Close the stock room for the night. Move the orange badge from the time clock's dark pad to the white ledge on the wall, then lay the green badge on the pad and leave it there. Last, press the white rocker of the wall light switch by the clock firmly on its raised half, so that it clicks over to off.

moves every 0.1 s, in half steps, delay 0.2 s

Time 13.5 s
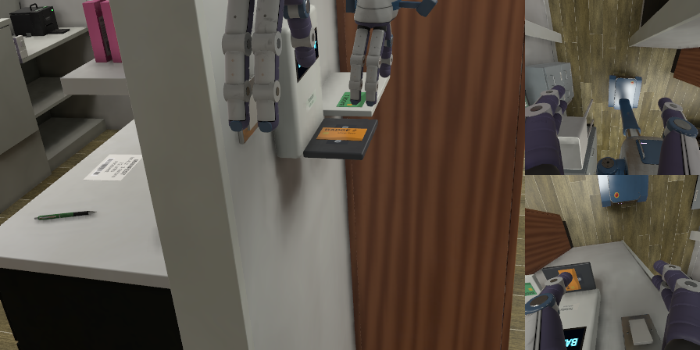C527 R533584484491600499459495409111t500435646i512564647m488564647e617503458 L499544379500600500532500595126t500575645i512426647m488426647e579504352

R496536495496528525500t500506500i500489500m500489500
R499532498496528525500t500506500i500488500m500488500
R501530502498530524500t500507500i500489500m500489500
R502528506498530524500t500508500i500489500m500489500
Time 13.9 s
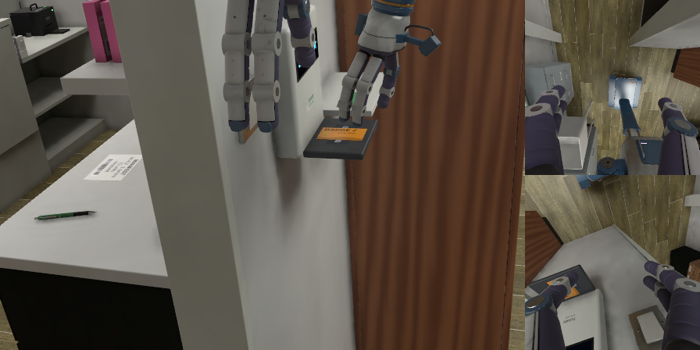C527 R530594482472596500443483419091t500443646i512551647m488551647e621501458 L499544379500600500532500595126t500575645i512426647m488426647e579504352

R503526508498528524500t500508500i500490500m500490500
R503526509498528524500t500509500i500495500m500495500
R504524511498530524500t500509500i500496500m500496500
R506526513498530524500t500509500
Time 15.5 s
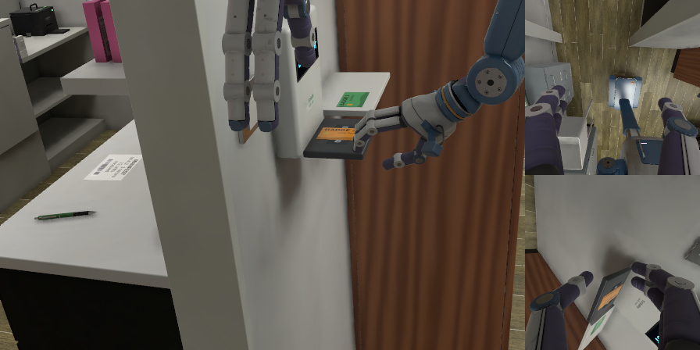C527 R534618494430560538431429484054t500464646i512535646m488535646e610507461 L499544379500600500532500595126t500575645i512426647m488426647e579504352

R520514521499526528500
R522510522499526530500
R523506524501524529500
R523502524503524528500
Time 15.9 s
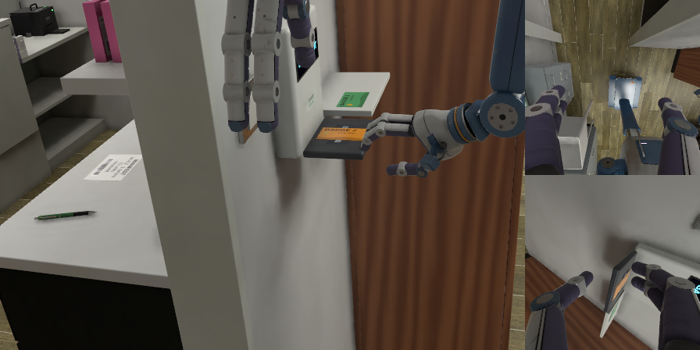C527 R538622499428546552445417498054t500464646i512535646m488535646e599514460 L499544379500600500532500595126t500575645i512426647m488426647e579504352

R522498522504524530500
R522496520504522532500
R523494520504520532500
R528492520506520532500
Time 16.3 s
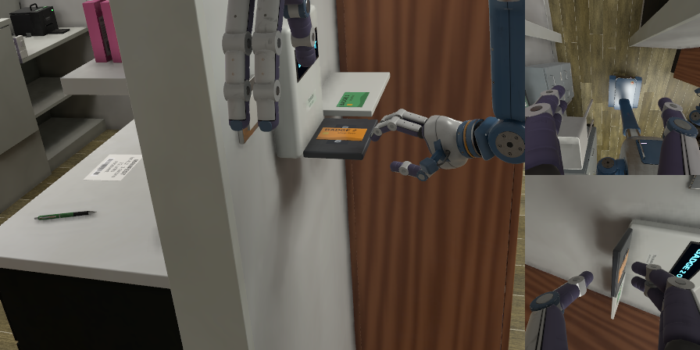C527 R542622505430530564464407504054t500464646i512535646m488535646e589522459 L499544379500600500532500595126t500575645i512426647m488426647e579504352

R532490519506520532500
R533488516509518533500
R531486511511514532500
R523490505507510521500
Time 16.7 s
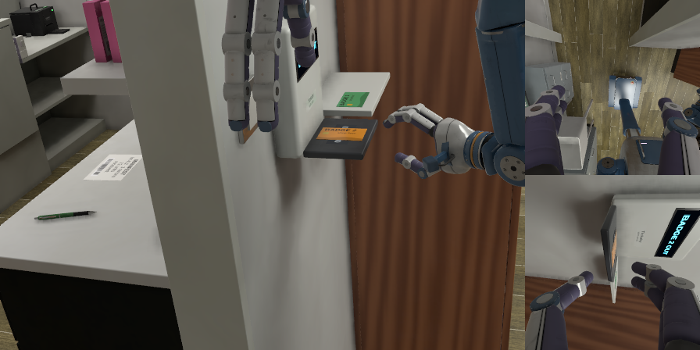C527 R547620509434511575487401504054t500464646i512535646m488535646e582531460 L499544379500600500532500595126t500575645i512426647m488426647e579504352

R511496501503504509500
hold
R506500498
hold
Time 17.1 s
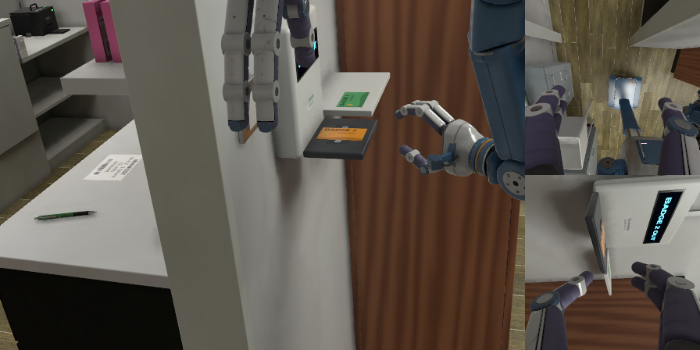C527 R550618511438500578500400500054t500464646i512535646m488535646e578538461 L499544379500600500532500595126t500575645i512426647m488426647e579504352

R500504500t500505500i500495501m500495501
R477516514500498500500i500490501m500490501
R455528528500494500500t500505500i500495500m500495500
R441528539500492500500t500505500i500494500m500494500
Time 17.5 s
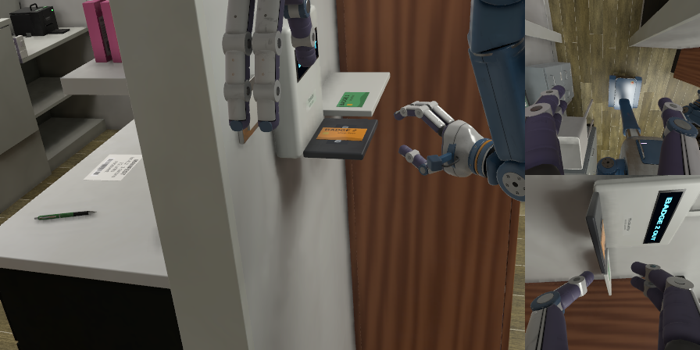C527 R550618511438500578500400500050t500466646i512533647m488533647e578538461 L499544379500600500532500595126t500575645i512426647m488426647e579504352

R439520544500490500500t500505500
R438508542500488500500t500503499i500496499m500496499
R437500540500488500500t500509497i500492498m500492498
R448496532499492498500t500502500i500500499m500500499
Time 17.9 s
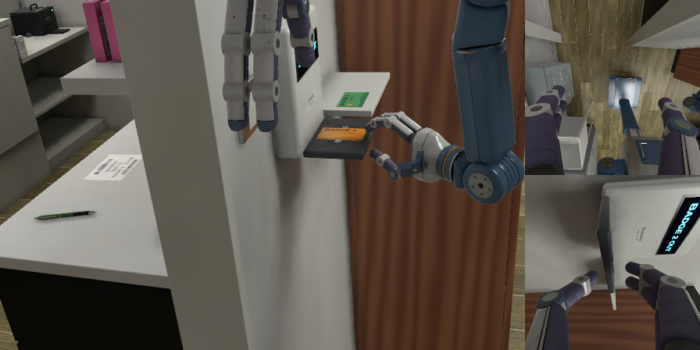C527 R536624520433500575500400500037t500472646i512526647m488526647e580542475 L499544379500600500532500595126t500575645i512426647m488426647e579504352

R458496527499494498500i500502501m500502501
R477496514
hold
R504498499500498500500
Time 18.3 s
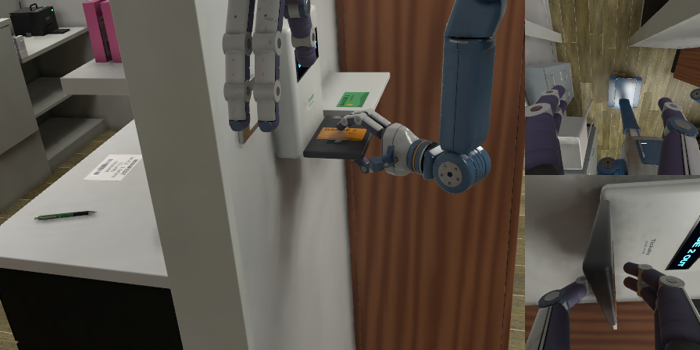C527 R525624526430500571500400500032t500475645i512524646m488524646e584543484 L499544379500600500532500595126t500575645i512426647m488426647e579504352

hold
hold
hold
hold
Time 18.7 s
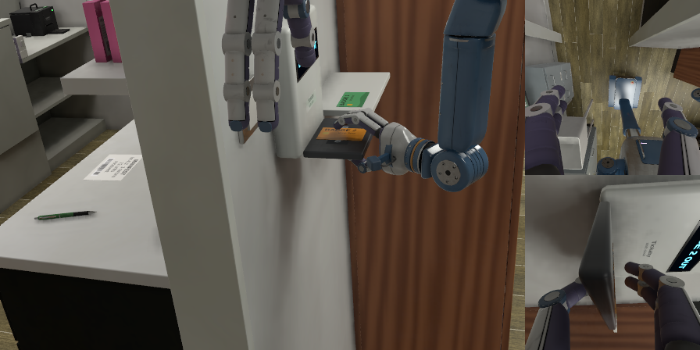C527 R525624526429500570500400500034t500474645i512525647m488525647e584543485 L499544379500600500532500595126t500575645i512426647m488426647e579504352

R506498500
hold
R506498500
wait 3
R504500501
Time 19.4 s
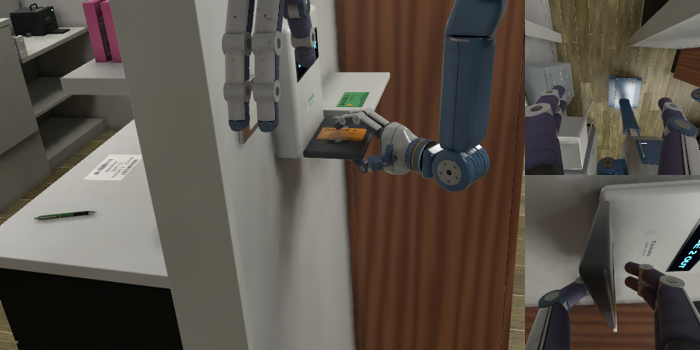C527 R525624526429500570500400500034t500474645i512525647m488525647e585543485 L499544379500600500532500595126t500575645i512426647m488426647e579504352

R504504501
R504508501
R504510501
R504510499
R504510499
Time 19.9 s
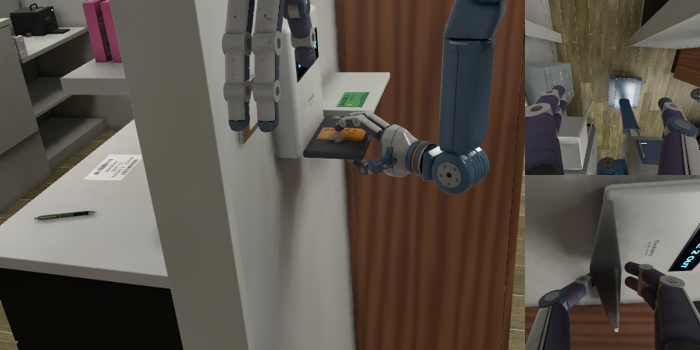C527 R525625526429500570500400500034t500474645i512525647m488525647e584544485 L499544379500600500532500595126t500575645i512426647m488426647e579504352

R504510501
R504510501
R504510501
R504496499
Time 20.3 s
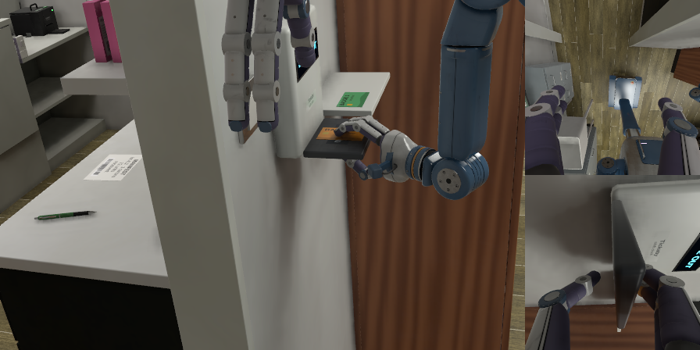C527 R525628526429500570500400500034t500474645i512525647m488525647e583546485 L499544379500600500532500595126t500575645i512426647m488426647e579504352

Ri500497499m500497499
R504496501
hold
Ri500499500m500499500
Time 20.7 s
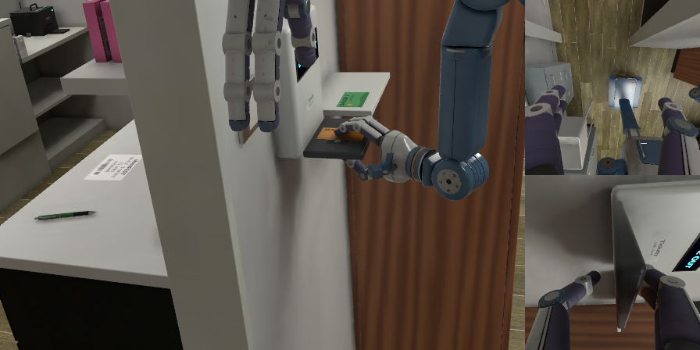C527 R525627526429500570500400500034t500474645i512526647m488526647e583546485 L499544379500600500532500595126t500575645i512426647m488426647e579504352

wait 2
R504500501
R504504501
R510504499
R520502496i500498499
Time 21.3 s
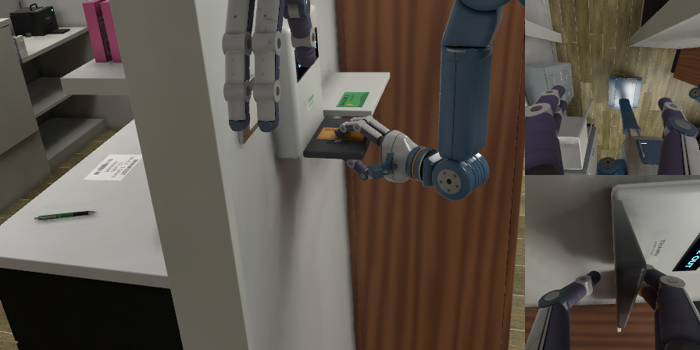C527 R525628526429500570500400500034t500474645i512526647m488526647e583546485 L499544379500600500532500595126t500575645i512426647m488426647e579504352

R529500492m500498499
R537500490i500497499m500497499
R537500490
R533502491i500497499
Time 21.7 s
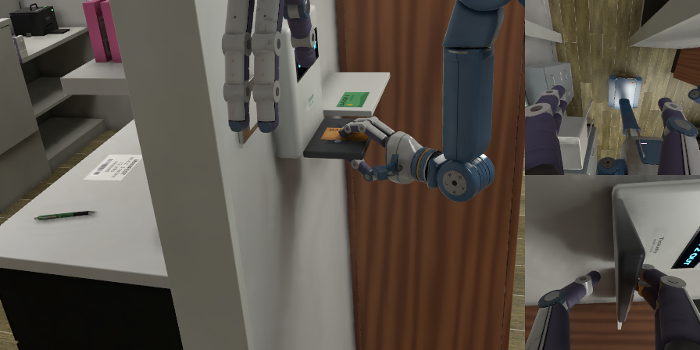C527 R528628525429500570500400500035t500474645i512527647m488527647e583547486 L499544379500600500532500595126t500575645i512426647m488426647e579504352

R525502494m500497499
R518500496i500496499m500496499
R512494498
R508482499
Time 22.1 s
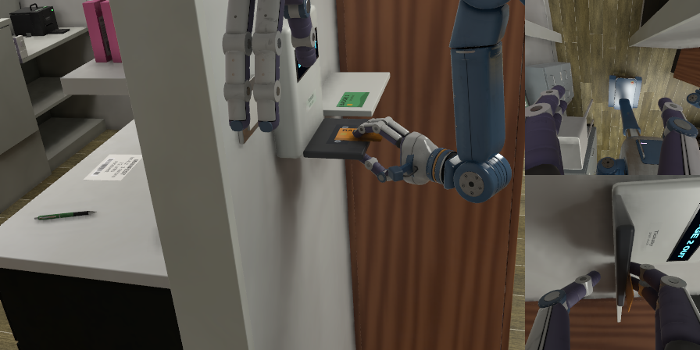C527 R534628523429500570500400500035t500474645i512526647m488526647e584547487 L499544379500600500532500595126t500575645i512426647m488426647e579504352

R516478497
R529480492i500500501m500500501
R537484490i500502501m500502501
R535488492
